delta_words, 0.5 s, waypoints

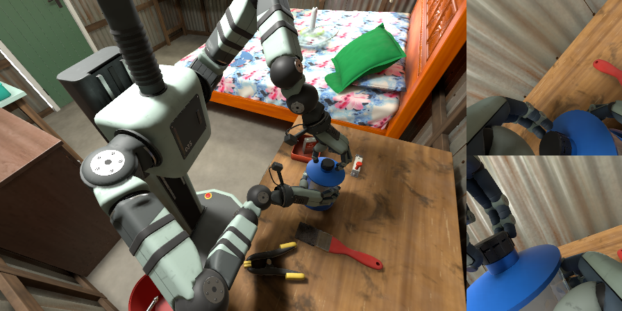R 210 540 351, 66 25 71, 73 0 -68, 81, tips 13 -12 103, 18 86 105, 4 85 106, -10 84 102. L 211 462 359, 0 100 1, -90 0 44, 44, tips 13 -11 104, 20 -68 105, 5 -68 106, -8 -33 55. Base. Camera 1398, -8 75 66, 99 10 0

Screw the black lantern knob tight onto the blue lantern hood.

R down 2 near 1 tipaway 0 close 11t497523503i499485503m500488500r500492501 L down 1 tipaway 0 close 9t500495500i500505500m500506499r500500500 B500500500
